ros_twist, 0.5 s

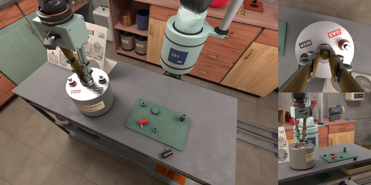R 684 -322 229, 0 0 -100, 6 -100 0, 27. Camera 960 50 671, -53 -22 -82, -40 92 1

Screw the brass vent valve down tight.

twist: {linear: {x: 0.000, y: 0.000, z: 0.000}, angular: {x: 0.00, y: 0.00, z: 1.52}}
gripper: {position: 0.027}
